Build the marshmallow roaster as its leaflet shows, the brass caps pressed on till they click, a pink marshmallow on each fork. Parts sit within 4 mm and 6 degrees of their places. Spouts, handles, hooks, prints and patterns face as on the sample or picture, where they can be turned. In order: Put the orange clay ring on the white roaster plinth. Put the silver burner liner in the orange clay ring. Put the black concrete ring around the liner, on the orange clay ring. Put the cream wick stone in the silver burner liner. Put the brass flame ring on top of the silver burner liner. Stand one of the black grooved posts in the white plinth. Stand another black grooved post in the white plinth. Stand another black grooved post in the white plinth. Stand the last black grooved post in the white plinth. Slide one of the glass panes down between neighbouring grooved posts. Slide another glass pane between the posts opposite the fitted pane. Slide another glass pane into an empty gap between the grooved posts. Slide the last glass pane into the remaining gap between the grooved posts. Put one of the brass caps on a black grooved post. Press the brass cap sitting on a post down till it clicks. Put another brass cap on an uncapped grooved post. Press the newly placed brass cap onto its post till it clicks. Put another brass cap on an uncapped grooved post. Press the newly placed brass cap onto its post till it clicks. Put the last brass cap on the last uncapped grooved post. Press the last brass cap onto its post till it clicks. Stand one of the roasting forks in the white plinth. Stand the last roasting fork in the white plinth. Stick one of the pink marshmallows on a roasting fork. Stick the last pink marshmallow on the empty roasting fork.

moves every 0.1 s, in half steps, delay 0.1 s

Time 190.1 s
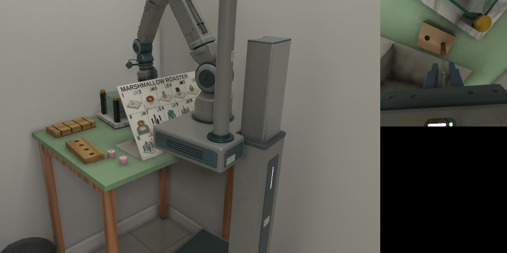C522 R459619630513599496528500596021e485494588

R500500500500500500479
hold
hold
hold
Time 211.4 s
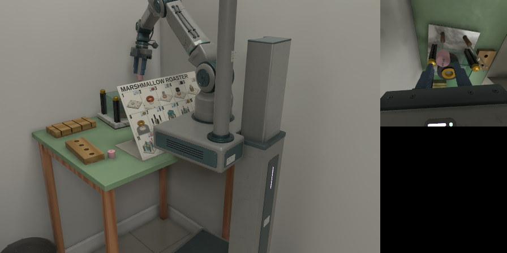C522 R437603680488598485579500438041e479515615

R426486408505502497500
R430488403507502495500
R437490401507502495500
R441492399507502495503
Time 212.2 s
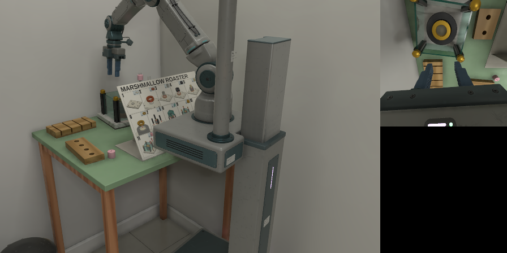C522 R412598643494600493577500436044e471504589

R476494384507502495500
R481496384507502495500
R493498383507502495500
R500498384505502494500
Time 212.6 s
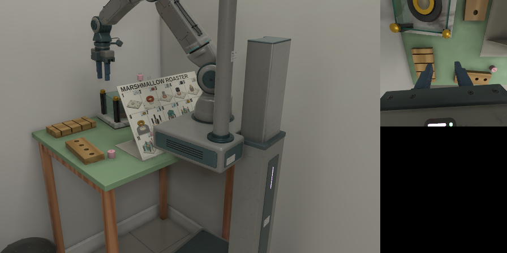C522 R407597620498600498576500435044e472499575

R508498383505502494500
R515498384505502494500
R524500383505502494500
R531502387505502494500
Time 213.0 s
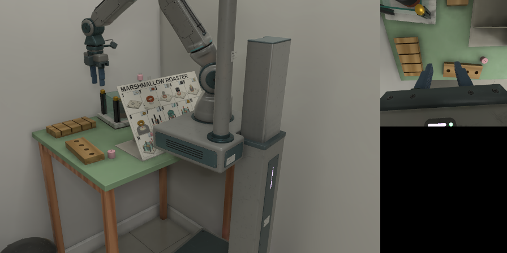C522 R409597594502600503575500434044e477493560

R538510388505502494500
R543520392505502494500
R546534397505502494500
R548548404504502495500
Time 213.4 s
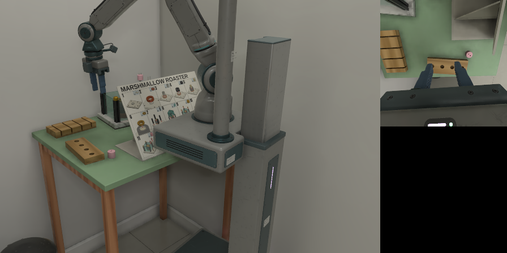C522 R417600572506600507574500433044e483490551

R546562413504500495500
R545574423504500495500
R538590438
R529602454501502498500
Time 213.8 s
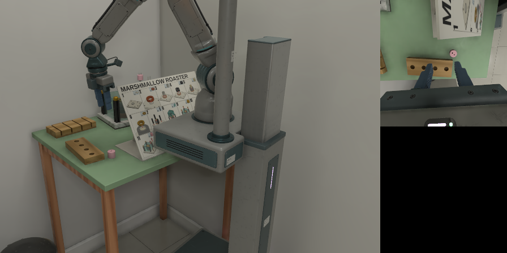C522 R425610556509599510574500433044e483491546

R517612475
R509614489
R501602498500500500500
R500582500
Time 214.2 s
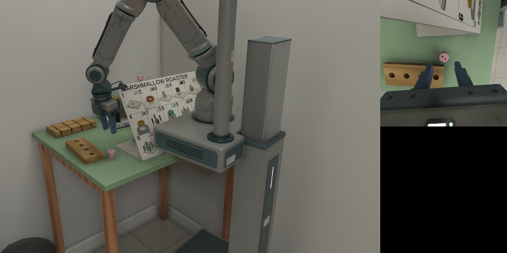C522 R429635550510599510573500432044e467503538

R500556500
R502538501
R502518501
R500506500
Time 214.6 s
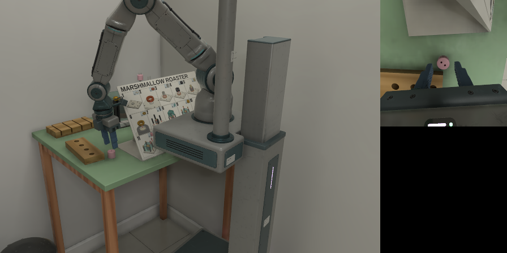C522 R429645550510599510573500432044e461509537

hold
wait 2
R499516502
R496534502
R496544502
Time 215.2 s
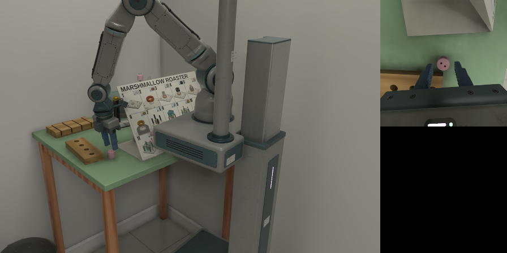C522 R429646550509599510573500432044e460509537

R497538500
R501528498
R503520500
R500510500
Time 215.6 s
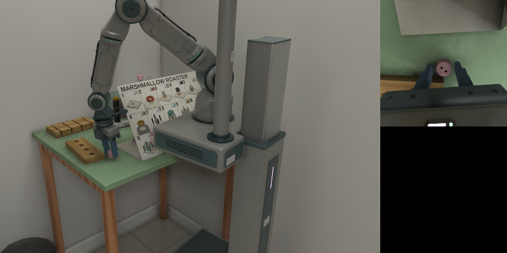C522 R429655550510599510573500432044e455516537

hold
hold
R500500500500500500497
hold
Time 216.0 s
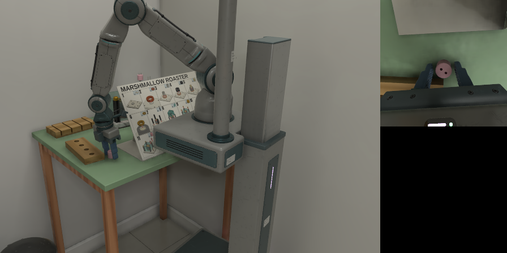C522 R429655550510599510573500432044e454516537

hold
R502498501500500500497
hold
R500500500500500500497
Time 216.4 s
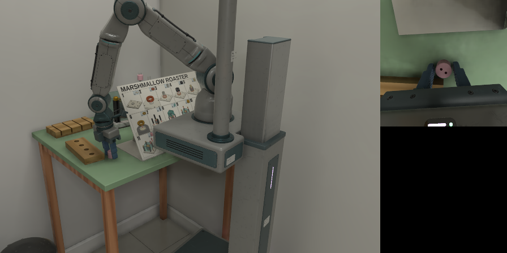C522 R429655550510599510573500432038e454516537

R500500500
R500500500500500500497
hold
R500500500500500500497
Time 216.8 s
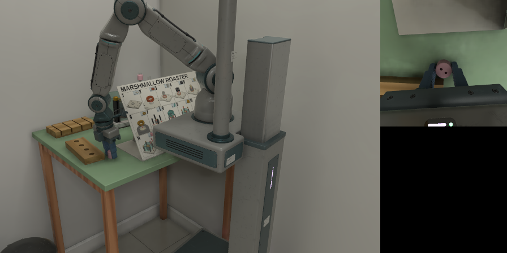C522 R429655550510599510573500432032e455516537

hold
R500500500500500500497
hold
hold
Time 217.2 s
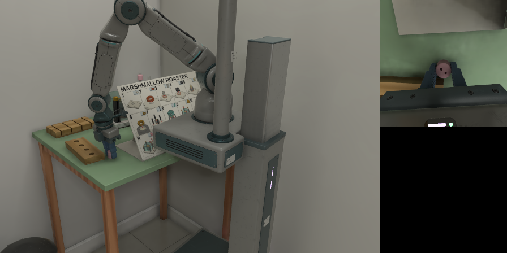C522 R429655550510599510573500432027e455516537

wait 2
R502484501500500500497
R502464501500500500496
R500438503499500502508
R496418505
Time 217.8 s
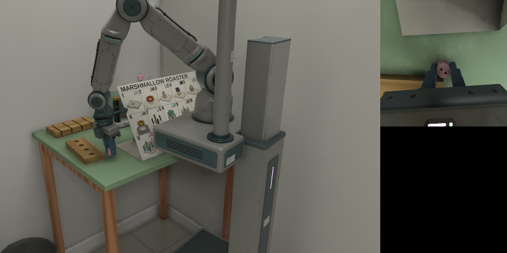C522 R429651550510599510573500432025e457513537

R492400512500502500500
R490388518501504498500
R486384525501504498500
R483384533500506500500
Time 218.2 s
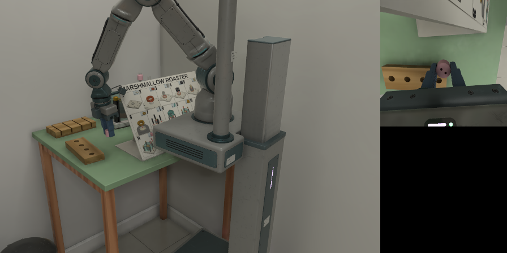C522 R427631553509599510572500431026e468502539

R479390543500508500500
R475394550498510499500
R472400560500512497500
R470406569501514498500
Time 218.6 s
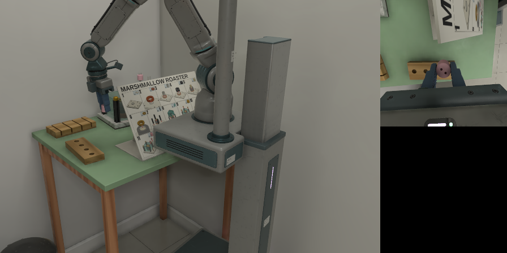C522 R423609561510599509568500427026e480493545

R468420580500516500500
R467436590500518500500
R468460605500520500500
R472482613500522500500
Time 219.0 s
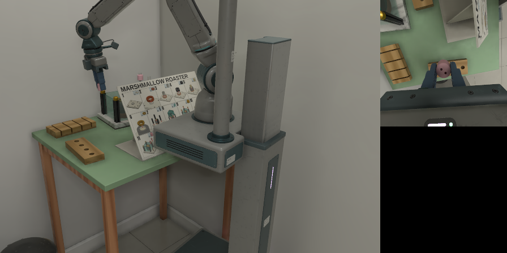C522 R416593580512599507558499418026e481491553

R481496618500524500500
R489500620500526500500
R501502619502526501500
R511502620502526501500
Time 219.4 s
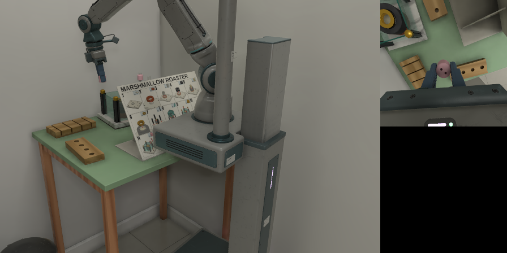C522 R413592604513599505542499409026e473496561

R522504619500526500500
R530504618500528500500
R541504612500526500500
R551504607501526498500
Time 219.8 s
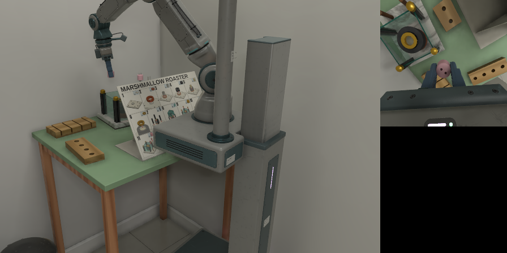C522 R418593627514599502525499403026e469500571

R560504602500526500500
R567508600500524500500
R574508595502524501500
R581508590503524500500
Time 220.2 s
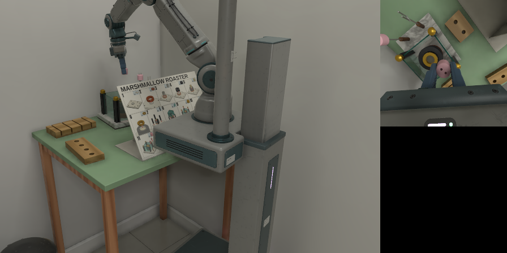C522 R431595647514599500508499400026e469502581

R586510584501522498500
R588510578500520500500
R579512565500518500500
R563514549500514500500
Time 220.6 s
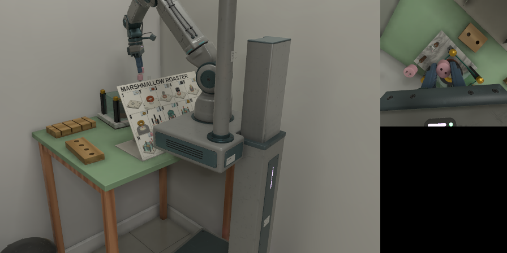C522 R448597663514599498493499400026e472503590

R535522527
R514524512
R502518501
hold
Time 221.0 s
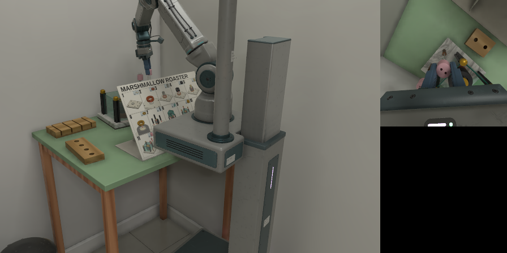C522 R453601667514599498490499401026e472505594

hold
hold
R501500498500502500500
R503500497500504500500
R503500497
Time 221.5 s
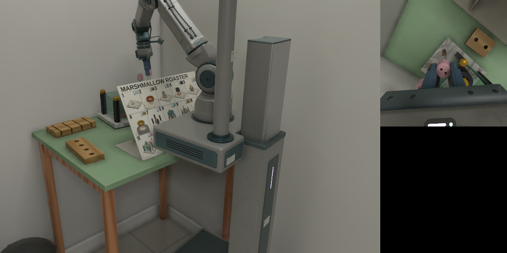C522 R453601666514599498489499401026e472505593

hold
R501504498
R500508500
R500510500
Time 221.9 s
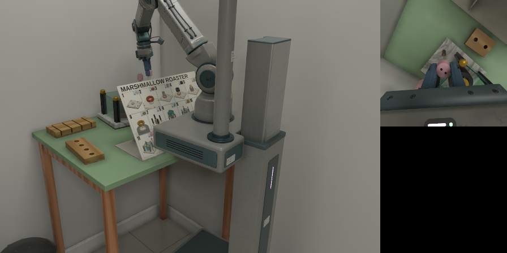C522 R453602666514599497488499401026e471505593

R500510500
R501512498
R500514500
R500516500
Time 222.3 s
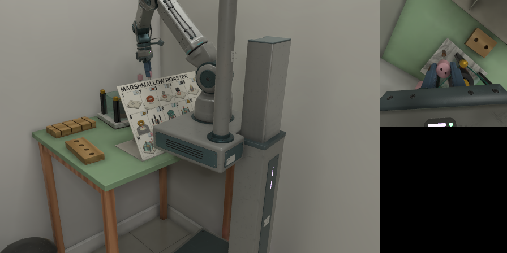C522 R453603666514599498488499401026e471506594

R500516500
R500516500
R500518500
R500518500
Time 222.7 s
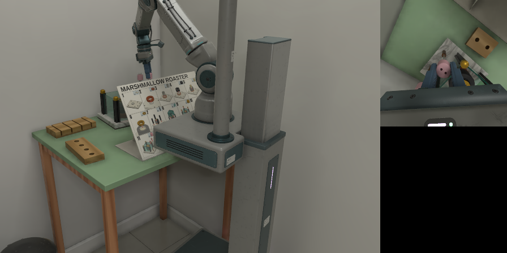C522 R453605666514599498488499401026e470506594

R498518499
R498516499
R500518500
R500518500
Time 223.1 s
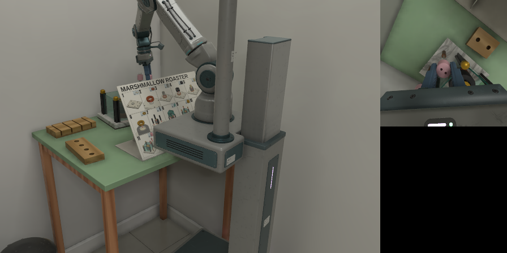C522 R453607666514599498488499401026e470507595

R500518500
R500518500
R501518498
R501518498
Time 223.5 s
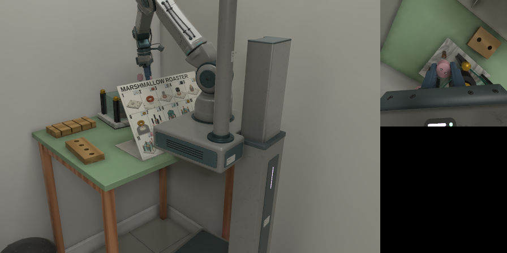C522 R453610666514599498488499401026e469508595

R500518500
R498516499
hold
hold
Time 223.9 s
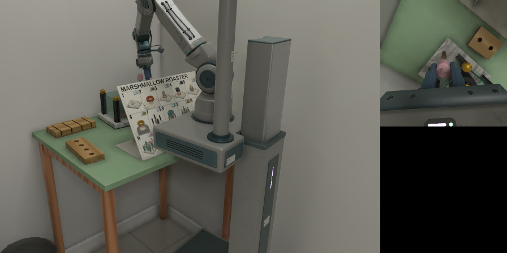C522 R453611666514599498488499401026e469509596

hold
R500504500
R501500498500502500515
R501498498
hold
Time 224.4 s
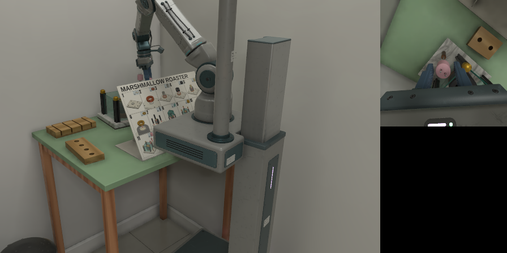C522 R453611666514599498488499401041e469509595

hold
R499498502
R499486502
R500468500
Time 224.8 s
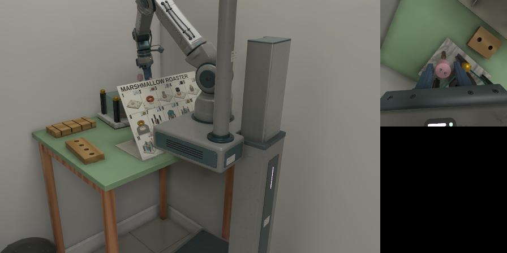C522 R453610666514599498488499401041e469508595

R501446498
R504430493500498500506
R512416484500498503500
R522410469500500506515
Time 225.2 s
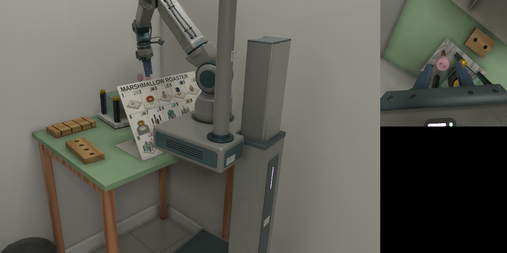C522 R453600665514599498489500401047e472505593

R533416452501502508500
R541428437501500508508
R547444427502500510500
R550458424501500511500
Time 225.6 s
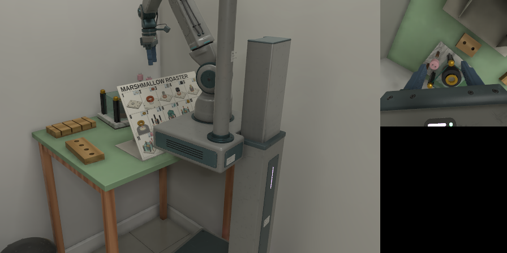C522 R460584655508600499488500401070e484493583

R547476430501500511500
R540488442501500508500
R527498457499500504500
R516500472499500504500
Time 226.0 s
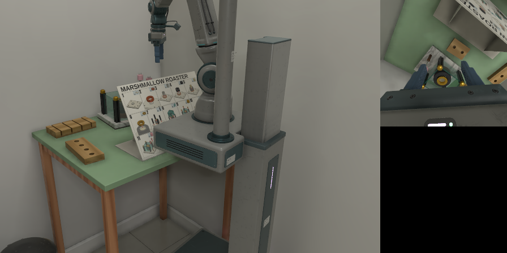C522 R469579642501600500488500401070e503484572

R507502485499500502500
hold
R500500500
hold
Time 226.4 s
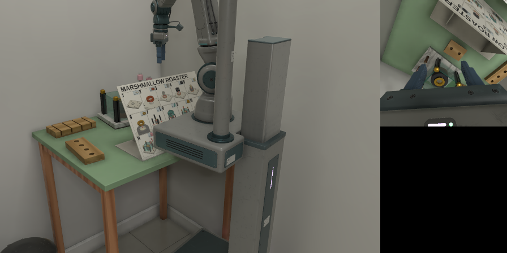C522 R470579639500600500488500401070e508482570

hold
hold
hold
hold
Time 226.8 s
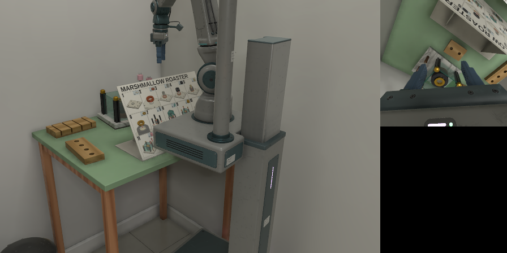C522 R470579639500600499488499401070e508482570

hold
hold
hold
hold
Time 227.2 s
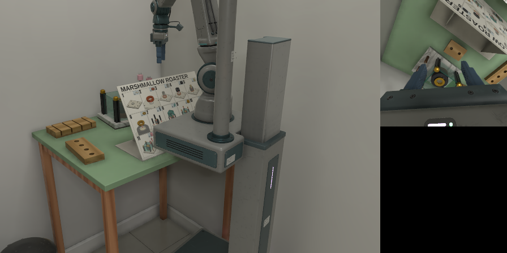C522 R470579639500600499488499401070e508482570

done
